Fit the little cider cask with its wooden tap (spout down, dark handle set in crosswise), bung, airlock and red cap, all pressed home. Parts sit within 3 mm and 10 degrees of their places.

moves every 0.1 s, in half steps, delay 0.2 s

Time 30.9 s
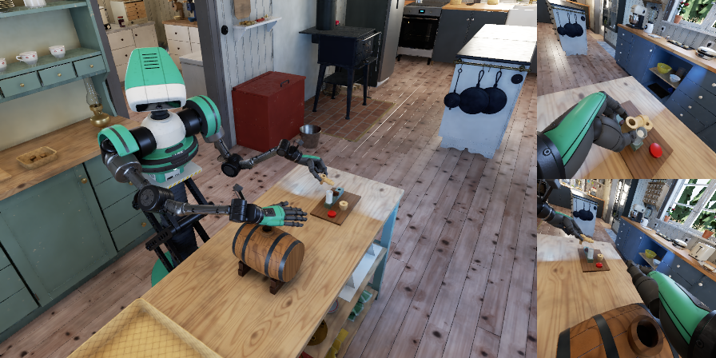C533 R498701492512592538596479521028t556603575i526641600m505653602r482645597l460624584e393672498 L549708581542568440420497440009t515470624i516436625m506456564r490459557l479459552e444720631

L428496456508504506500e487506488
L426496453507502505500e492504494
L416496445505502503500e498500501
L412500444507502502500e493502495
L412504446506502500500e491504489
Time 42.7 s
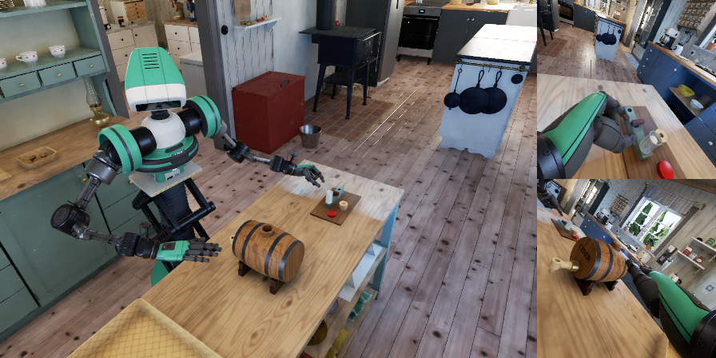C533 R430708454547588503588453505028t555604574i527641600m505653602r482645597l460623585e315687492 L552720587568556453443499418016t515475625i515432625m506456575r490460566l479461560e451713653

L529524494
hold
hold
L497500500
hold
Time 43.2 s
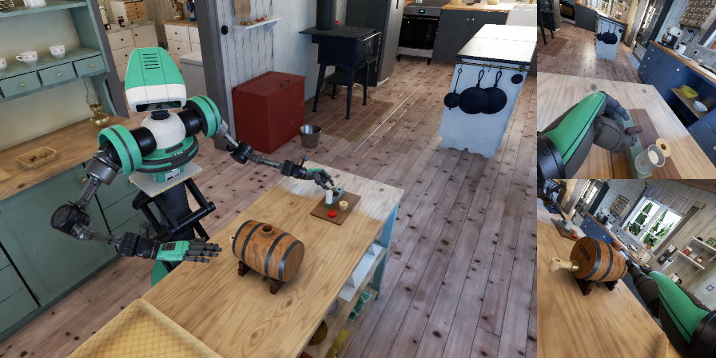C533 R430708454547588503588453505028t555604574i527641600m505653602r482645597l460623585e315688491 L561725588568556453444499417016t515475625i515432625m506456575r490460566l479461560e455712649

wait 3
L500500500
hold
hold
L510512494500502500500
L519524489500504500500
L521528487
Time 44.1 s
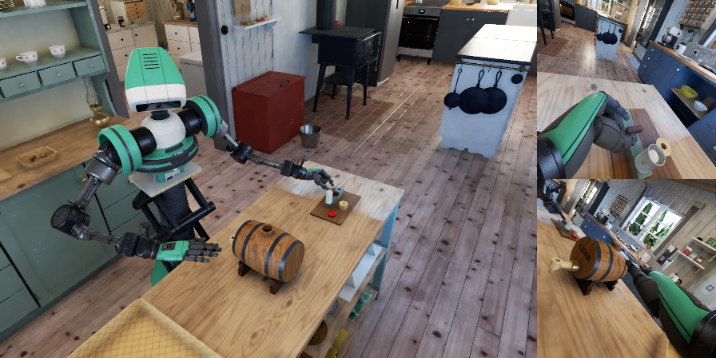C533 R430708454547588503588453505028t555604574i527641600m505653602r482645597l460623585e315688491 L561725588568556453444499417016t515475625i515432625m506456575r490460566l479461560e455712649

L518524487t500496500i500503500
L511518491t500493500i500505500
L506508495
Lt500494500i501505500
Lt500494500i501505500
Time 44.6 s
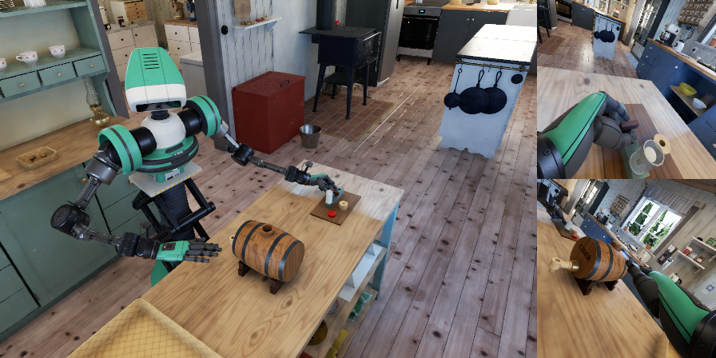C533 R430708454547588503588453505028t555604574i527641600m505653602r482645597l460623585e315688491 L566732584567556452443499418010t515471625i515435625m506456574r490460566l479461560e457712644

Lt500495500i501505500
Lt500494500i500505500
Lt500498499i500502499
Lt500494498i500506498m500500499r500500499l500500499
Lt501490496i502510496m500500497r500500497l500500497
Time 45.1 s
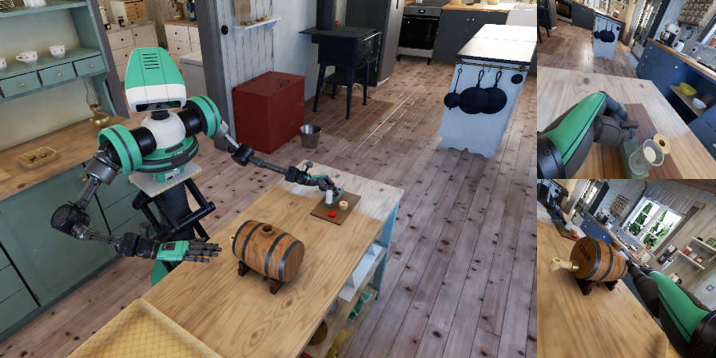C533 R430708454547588503588453505028t555604574i527641600m505653602r482645597l460623585e315688491 L566732584567556452443499418001t515464625i516440626m506456574r490460566l479461560e457712644

Lt501488496i502511496
L500496500m500500497r500500497l501500497
L500476500t501488496m500500497r500500497l501499497
L498452501m500500497e511490509
L493442501500502500500m500500497r500500497l500500498
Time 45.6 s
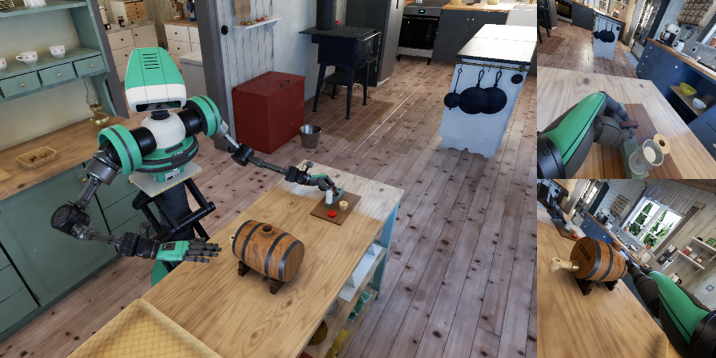C533 R430708454547588503588453505028t555604574i527641600m505653602r482645597l460623585e315688491 L566731584567557452443499418000t515463624i516441625m506456571r491460563l479461556e457712644

L482444497500504500500i501511496m500500497r499500497l500500498
L454454492500510500500
L426466490500516500500m500500497r500499497l500499498
L409474489500518500500e465504551
L402478487502518499500m500500497r500499498l500499499e463500553
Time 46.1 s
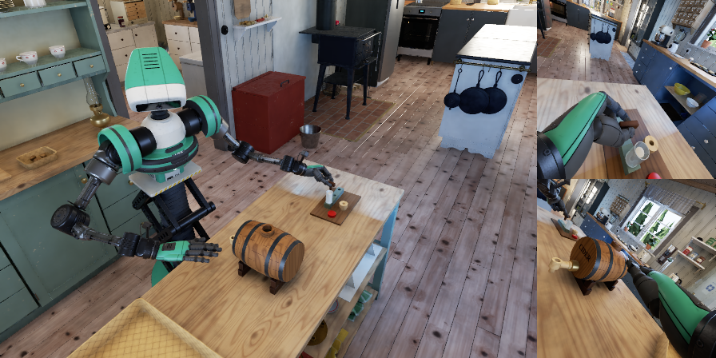C533 R430708454547588503588453505028t555604574i527641600m505653602r482645597l460623585e315688492 L558718583565557449438499421000t515463624i516441625m506456567r490460559l479460553e457711648

L400480485502520499500e461498549
L401480482500522500500e462496545
L403482476500524500500m500499499r500498499l500499499e466494540
L405484469500526500500e472494535
L406484462500528500500e479492528
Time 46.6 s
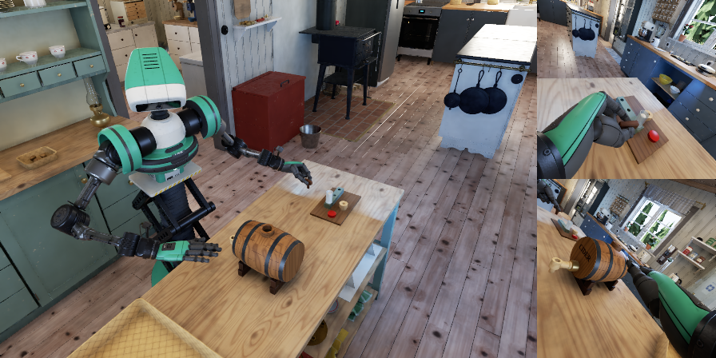C533 R430708454547588503588453505028t555604574i527641600m505653602r482645597l460623585e315688491 L531712579555557438425500434000t515463624i516441625m506456564r490459557l478459551e447711661

L410486453501532502500e487492522
L415486447501534502500e495492515
L421488441500534500500e504494507
L424490436498536501500e510496499
L429490432498538501500e518498490
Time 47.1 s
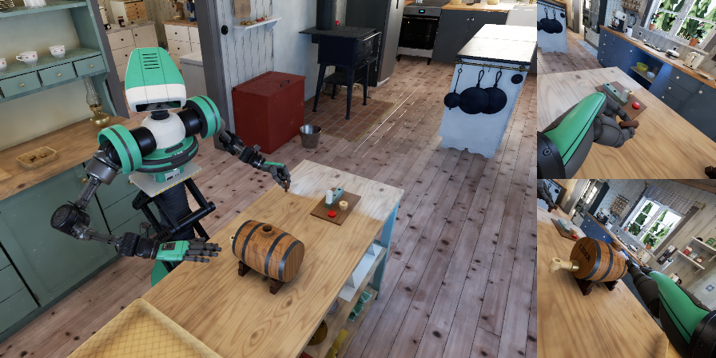C533 R430708454547588503588453505028t555604574i527641600m505653602r482645597l460623585e315688491 L506708567535558426410501457000t515463624i516441625m506455563r490457556l478458550e442709668

L433490428500538500500e524500482
L437492427500538500500e528502474
L441492425500538500500e529504467
L445494423500538500500e531506460
L446492422500538500500e532506454
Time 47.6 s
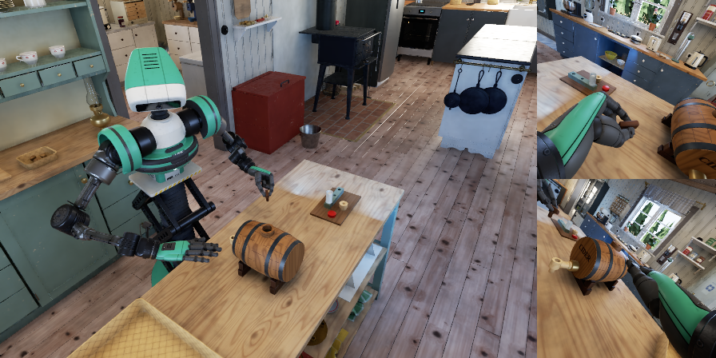C533 R430708454547588503588453505028t555604574i527641600m505653602r482645597l460623585e315688491 L486706548509558419401500490000t515463624i516441625m506455563r490457556l478458550e447709664

L446494422500538500500e532504451
L448494421500538500500
L449496422500538503500
L449500422500538503500
L449504422500538500500
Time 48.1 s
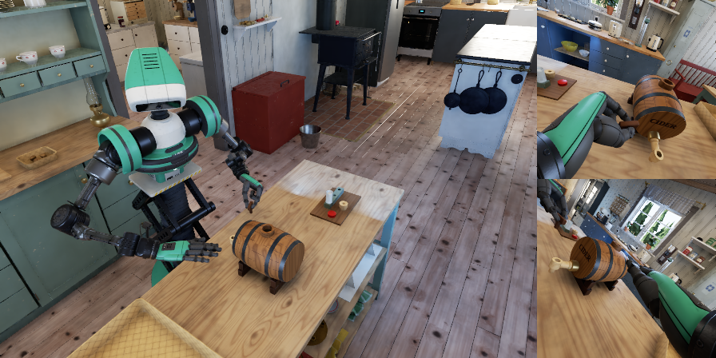C533 R430708454547588503588453505028t555604574i527641600m505653602r482645597l460623585e315688491 L470704527481558421403501524000t515463624i516441625m506455563r490457556l478458550e455711651

L453510427500534500500
L459518437500528500500e518496453
L472534455500520500500
L485542473498512501500
L494528487498506501500
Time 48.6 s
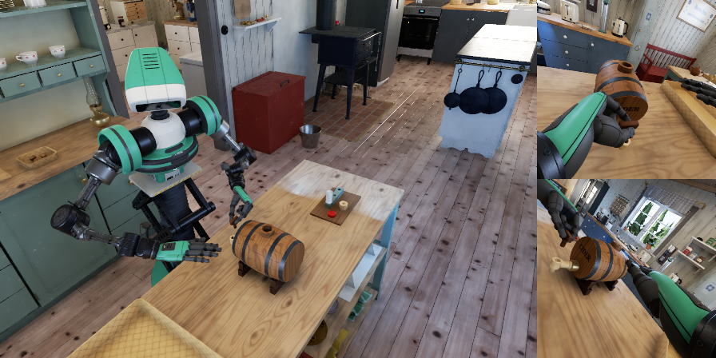C533 R430708454547588503588453505028t555604574i527641600m505653602r482645597l460623585e315688491 L456708509458559431415500552000t515463624i516441625m506455563r490457556l478458550e460711636

L497510497
hold
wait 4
L501498502
hold
L500498500
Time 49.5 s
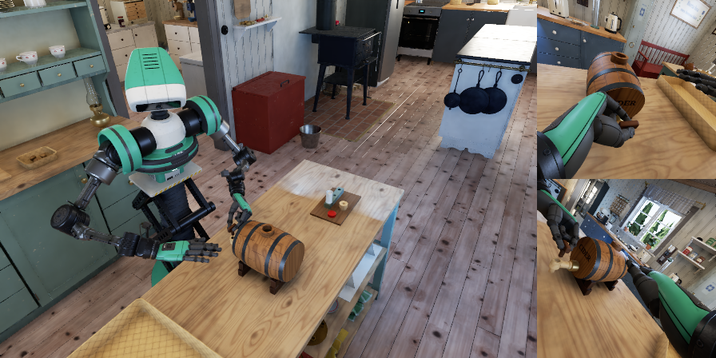C533 R430708454547588503588453505028t555604574i527641600m505653602r482645597l460623585e315688491 L455713506455558433417500556000t515463624i516441625m506455563r490457556l478458550e460712634

hold
hold
L499508498501500502500
L497516500503500503500
L497520500
L500518500501500502500
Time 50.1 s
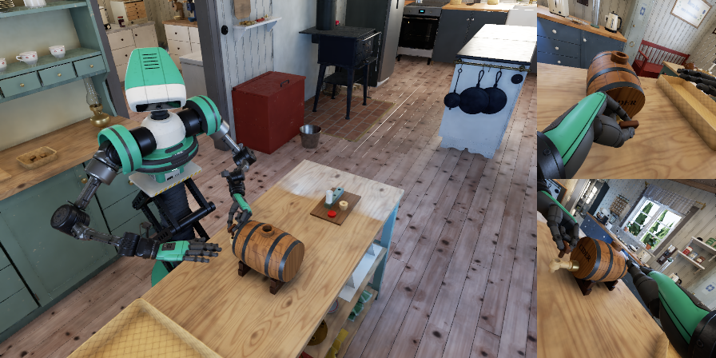C533 R430708454547588503588453505028t555604574i527641600m505653602r482645597l460623585e315688491 L455714506454558433417499556000t515463624i516441625m506455563r490457556l478458550e460712634

L500516500
L498514501
L498510501
hold
hold
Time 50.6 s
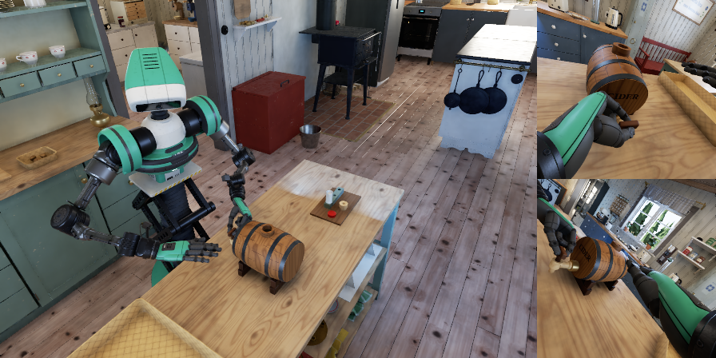C533 R430708454547588503588453505028t555604574i527641600m505653602r482645597l460623585e315688491 L454718506454559434417498556000t515463624i516441625m506455563r490457556l478458550e459712635

hold
L501506502
L501514502
L500518500
L500516500
L500510500
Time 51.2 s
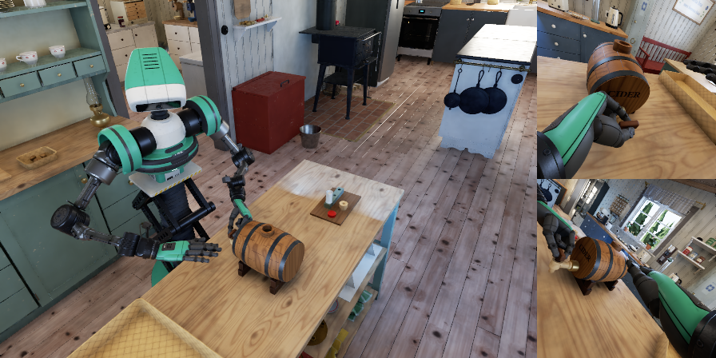C533 R430708454547588503588453505028t555604574i527641600m505653602r482645597l460623585e315688491 L455721506454559433417498556000t515463624i516441625m506455563r490457556l478458550e458713635

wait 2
L500502500t500494498i501506498
L500500500t499500500i500501500
L501498502t500501500i500499500
L501492504t500501500i500498500
L509480513t500502500i500498500
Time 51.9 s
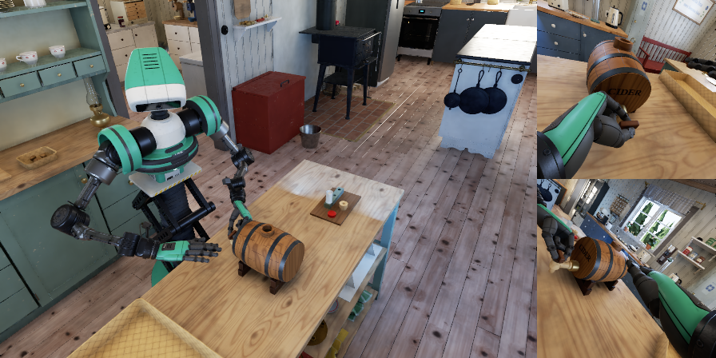C533 R430708454547588503588453505028t555604574i527641600m505653602r482645597l460623585e315688491 L455722506454558433417498556001t515464624i516441625m506455563r490457556l478458550e457713636

L516468525t500499500i500501500
L525462539503496500500t500506500i499496500m500500501r500500501l500500501e523478530
L530462548506492500500t500511500i499489500m500502504r500502504l500502504e524476534
L542464561511484498500t500517500i499484500m500503505r500501503l501503504e521476540
L553470571517476498500t500518500i500482500m500500505r500502506l500501503e518474543
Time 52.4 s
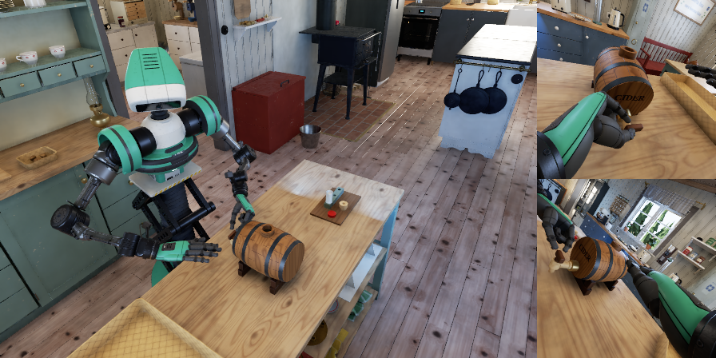C533 R430708454547588503588453505028t555604574i527641600m505653602r482645597l460623585e315688491 L458716512454559433416497555004t515466625i516439625m506455563r490457556l478458551e461710640

L566476570520474499500i500489500m500500506l500500502
L577486565520474499500m500499506r499500504l500500502
L586494558519476497500r500500502
L591498551519476497500r500500502l500500502
L593500547517476498500r500500502
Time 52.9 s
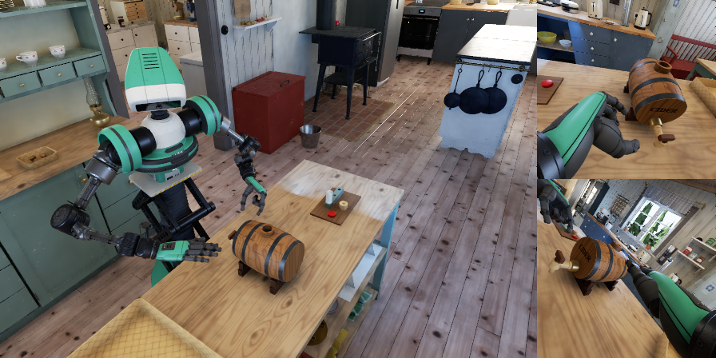C533 R430708455547588503588453505028t555604574i527641600m505653602r482645597l460623585e315688492 L474709529469569435407492536035t515488625i515418625m507457572r490459563l478460556e466703650

L593502544517478498500r500500502l501500502
L593504541517478498500e522474505
L595506540516478497500
L596506539516478497500l500500501
L596506539516478497500
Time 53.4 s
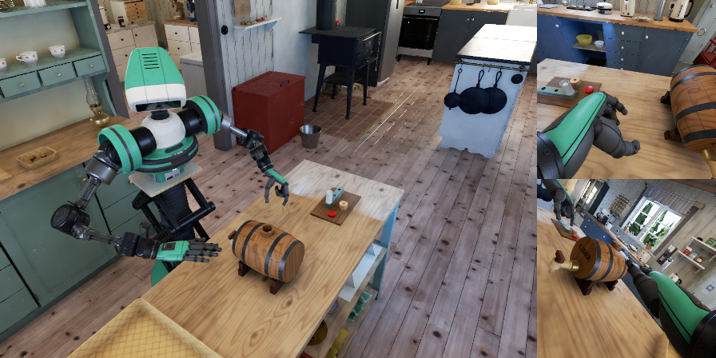C533 R430708454547588503588453505028t555604574i527641600m505653602r482645597l460623585e315688491 L500710542483580442402489514036t515488625i515418625m506456574r490459566l479460558e471696654

L595508537516480497500
L595508537514480498500
L597508536514478498500
L597508536516478497500
L595510537517480498500e521482469
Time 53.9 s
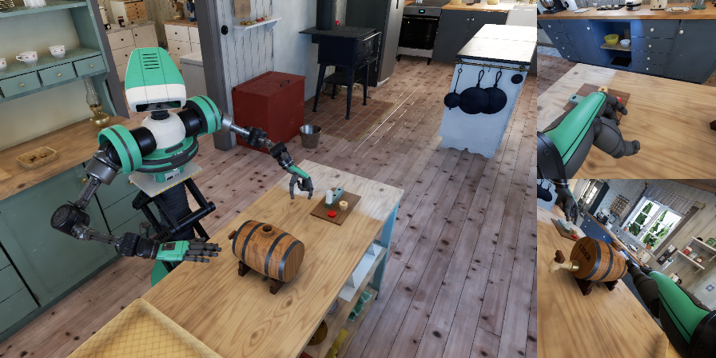C533 R430708454547588503588453505028t555604574i527641600m505653602r482645597l460623585e315688491 L527713552495587452401491493036t515488625i515418625m506456574r490459566l479460559e475692651

L595510534516480497500e521482466
L595512534516478497500e519484457
L594518533516478497500e518486453
L587524528513480497500
L576532521510484497500
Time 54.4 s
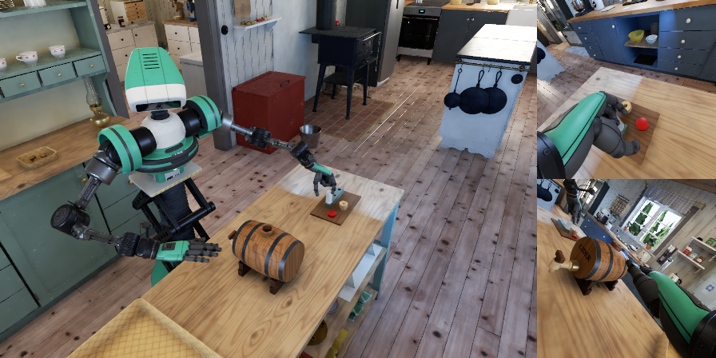C533 R430708454547588503588453505028t555604574i527641600m505653602r482645597l460623585e315688491 L554716563505594465404495472036t515488625i515418625m506456574r490459566l479460559e481688642

L556542513509488498500
L535548504506492498500
L517532498
hold
hold
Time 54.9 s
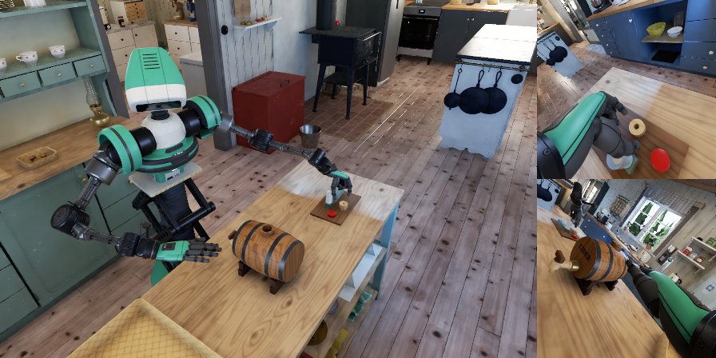C533 R430708454547588503588453505028t555604574i527641600m505653602r482645597l460623585e315688491 L573725568510596475409499459036t515488625i515418625m506456574r490459566l479460559e483686630

hold
hold
hold
L502516499
L503532497502500499500
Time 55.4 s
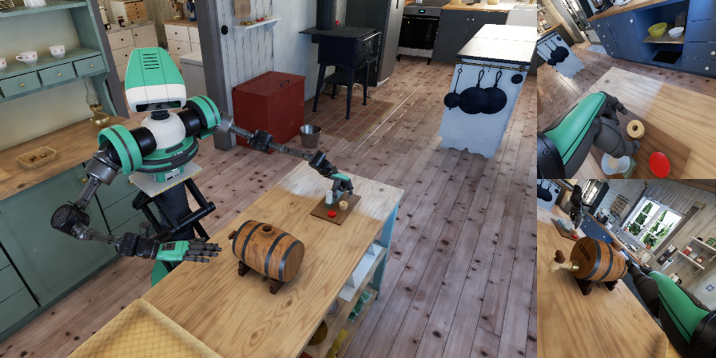C533 R430708454547588503588453505028t555604574i527641600m505653602r482645597l460623585e315688491 L573727568511596475409500459036t515488625i515418625m506456574r490459566l479460559e483686629

L502536496
L500532494t500498500i500503500
L502520496t500496500i500505500
L502510499t500496500i500505500
Lt500496500i500505500
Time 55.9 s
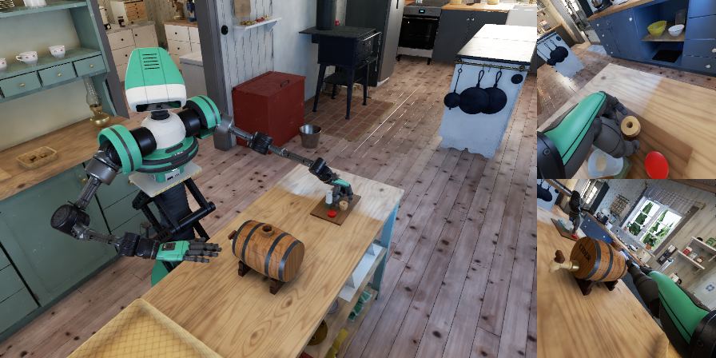C533 R430708454547588503588453505028t555604574i527641600m505653602r482645597l460623585e315688491 L574735567511596476409500459035t515488625i515420625m506456574r490459566l479460559e482688627

Lt500496500i500505500
L500500500t500496500i500505500
Lt500496500i500505500
Lt500495500i500505500
Lt500495500i500505500
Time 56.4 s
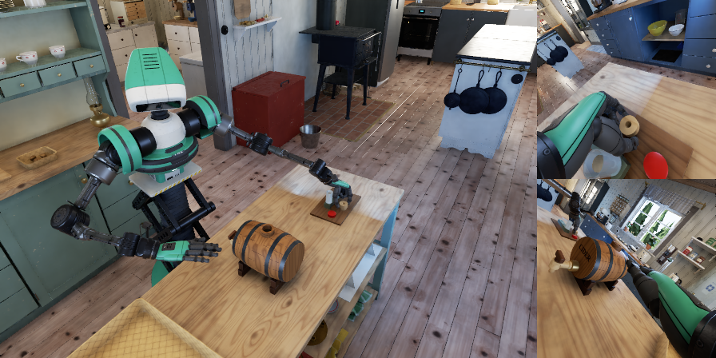C533 R430708454547588503588453505028t555604574i527641600m505653602r482645597l460623585e315688491 L574735567511596476409500459025t515481625i515427625m507456574r490459566l479460559e482688626

Lt500499500i500501500
Lt500495499i501506499r500500499
L500494500t501489497i502512497m500500497r500500497l500500498
L497474497t501485497i502515496
L493452492t501486497m500500497r500500497l501500497
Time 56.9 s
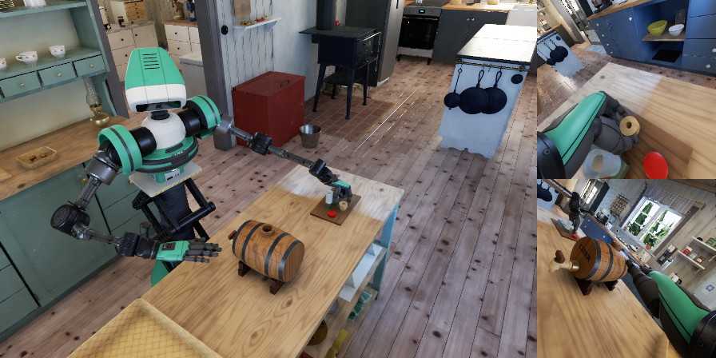C533 R430708454547588503588453505028t555604574i527641600m505653602r482645597l460623585e315688491 L574735566511596476409500459020t515479625i515430626m507456574r490459566l479460559e482688626

L478442477500504500500t501485497i501515496m500500497r500500497
L461444460500508500500m500500497l501499498
L445450445501512502500t502485497m500500497r500500497l500500498e502496499
L434454433501514502500e501496492
L432456430500514500500m500500497r500500497l500500498
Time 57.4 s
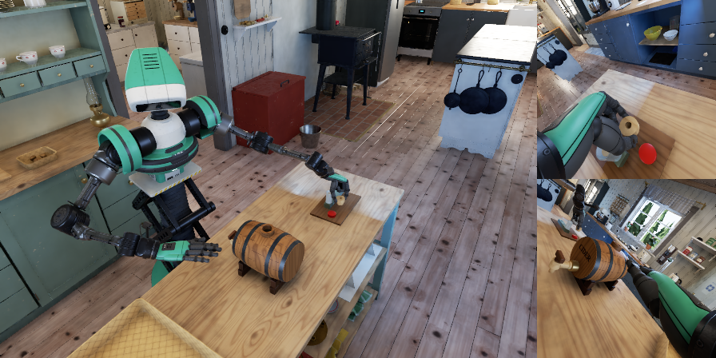C533 R430708454547588503588453505028t555604574i527641600m505653602r482645597l460623585e315688491 L568723560511596475407501463019t515478624i515432625m507456568r490460561l479460555e483687627

L430456428500514500500
L430454428500514500500m500500497r500499498l500499498
L432454427500514500500
L432456427501514502500
L430454428501514502500m500499499r499499499l500499499
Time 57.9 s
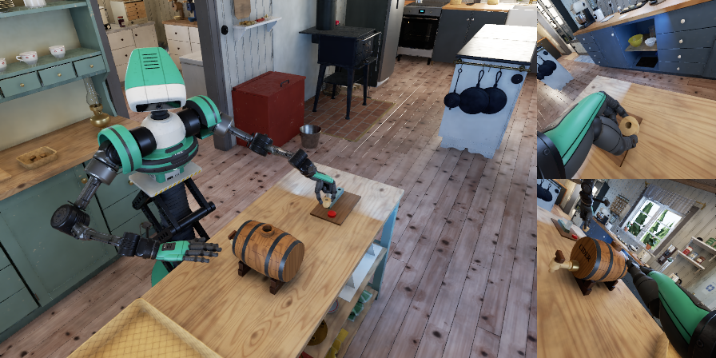C533 R430708454547588503588453505028t555604574i527641600m505653602r482645597l460623585e315688491 L549711541508596474403501475019t515478624i515432625m507456564r491459558l479459552e482687622

L430454428500514500500e496484456
L430456428500514500500e497482453
L432454430500514500500r500499499e493482448
L432456430500514500500e489482444
L432454427500514500500e485478442
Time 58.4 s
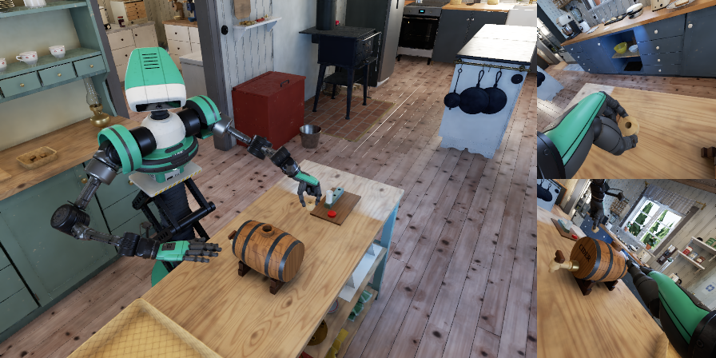C533 R430708455547588503588453505028t555604574i527641600m505653602r482645597l460623585e315688491 L529699521504597474401501488020t515478624i515432625m507455563r490458557l478458551e481684609

L430456428500514500500e483474441
L430454428500514500500e482468442
L430454428498514501500e486456446
L430458428498514501500e481454448
L432462430500514500500e473460444
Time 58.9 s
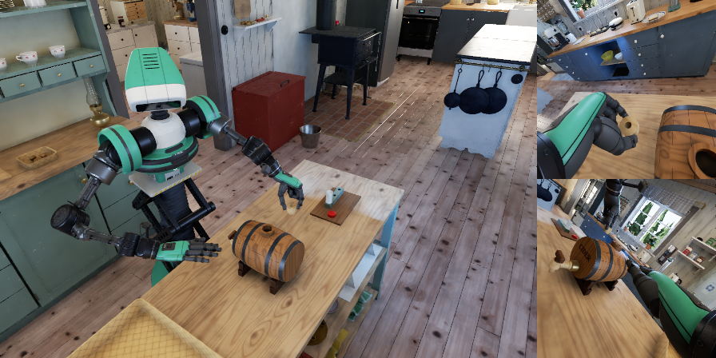C533 R430708454547588503588453505028t555604574i527641600m505653602r482645597l460623585e315688491 L510686502501597474400502501020t515478624i515432625m507455563r490457556l478458551e477677594

L434470433500514500500
L439484439500512500500
L454508453500510500500
L470530471
L487524488
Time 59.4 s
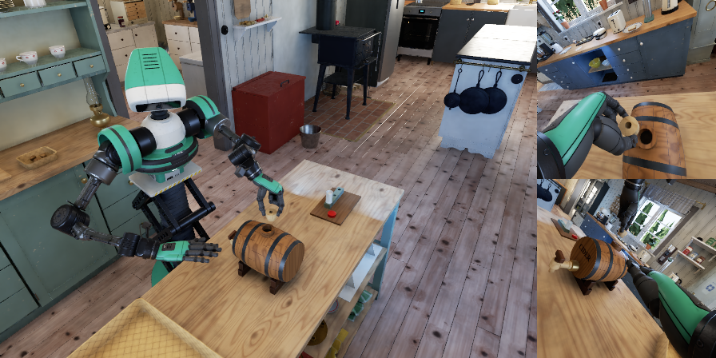C533 R430708454547588503588453505028t555604574i527641600m505653602r482645597l460623585e315688491 L493679484498597475401501513020t515478624i515432625m507455563r490457556l478458551e469667579

L497508497
hold
hold
L501508502499506498500
L501520502499508498500
L501522502
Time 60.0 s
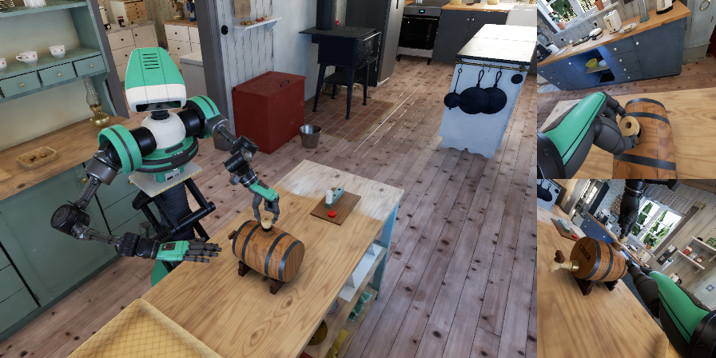C533 R430708454547588503588453505028t555604574i527641600m505653602r482645597l460623585e315688491 L490684481498597475401501514020t515478624i515432625m507455563r490457556l478458551e466668577

L501520502
L498518501
L498518501
L500512500
hold
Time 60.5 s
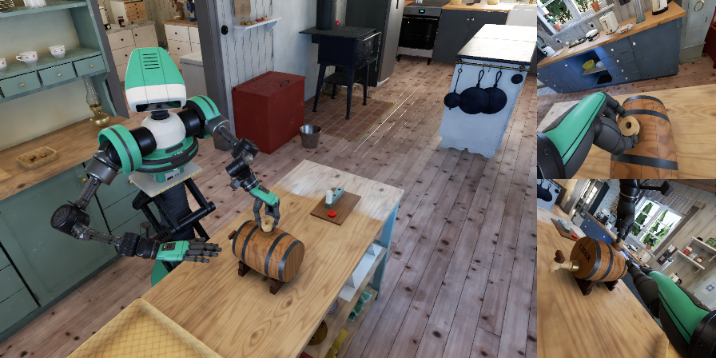C533 R430708454547588503588453505028t555604574i527641600m505653602r482645597l460623585e315688491 L490689481497597474402502517020t515478624i515432625m507455563r490457556l478458551e467672579

hold
L500502500t501489498i502510498
L500498500t500496499i500504499
L500496500t500501500i500499500
L500494500t500501500i500499500
L500490500497500500500t500502500i500498500
L500484503494500500500t500502500i500498500
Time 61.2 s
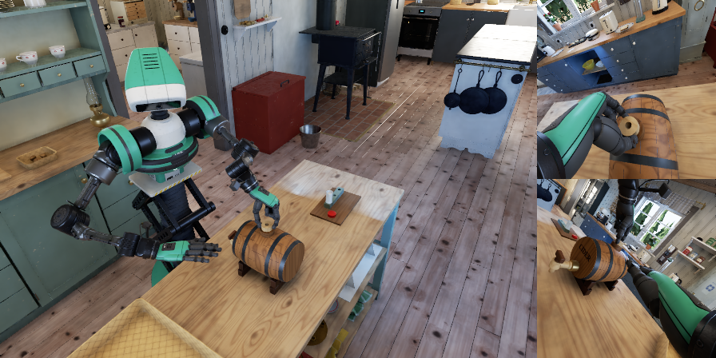C533 R430708454547588503588453505028t555604574i527641600m505653602r482645597l460623585e315688491 L490690481497597474402502517021t515479624i514431625m507455563r490457556l478458551e467673579

L501474504487498503500t500505500i500494500m500500502r500501501l500501501
L500468506480496504500t500496500i500503500m499501511r500502510l501503508
L500474506480496504500t500489500i501509500r500502510e514508520
L498486504484496503500t500487500i501512500m500501508
L500496503487498503500t500497499i500503499m500500502r500500502
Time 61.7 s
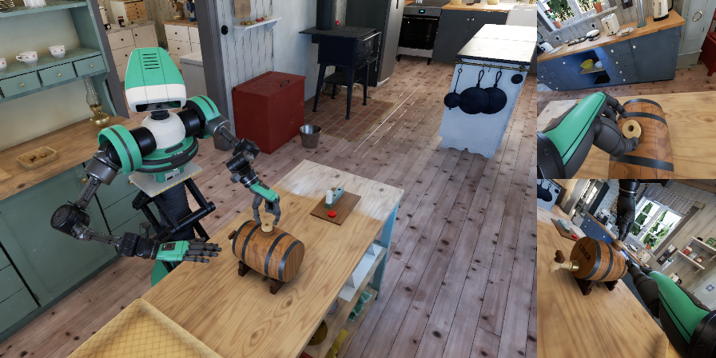C533 R430708454547588503588453505028t555604574i527641600m505653602r482645597l460623585e315688491 L490684482496594465401502516026t515482624i514426625m506456567r490459559l478460553e468674581

L498504501489498502500t501493498i501507498m500500499r500500499l500499499
L501504502489498502500t500497500i500502500m500500501r500500501l500500501
L501504502489498502500t500498500i500503500m500500501r499500500l500500501
L500504503489498502500t501494499i501506499m500500498r500500498l500500498
L500506503489498502500t500500501i500500501m500499500r501500500l501500500
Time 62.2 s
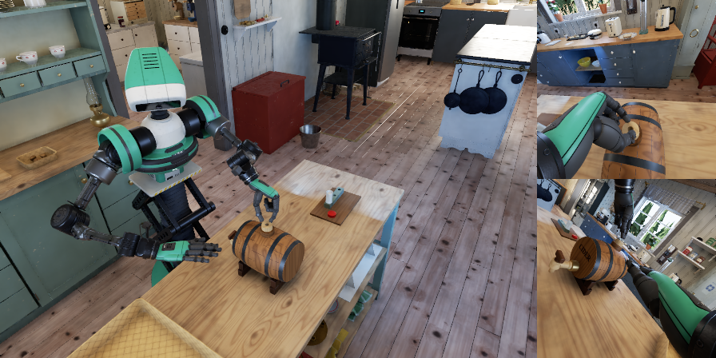C533 R430708454547588503588453505028t555604574i527641600m505653602r482645597l460623585e315687492 L490683482495588454401501513006t515469623i516439624m506457573r490460565l479461559e470677585

L500506503489498502500t500499500i499500500m500500501r501500500
L500506503489498502500t500495499i500505499m500500499r500500499l500500499
L500504503489498502500t500501500i500498500m500500501r499500501l500500501
L500506503489498502500l500500501
L500510503490498501500t499504501i499495501m500500501
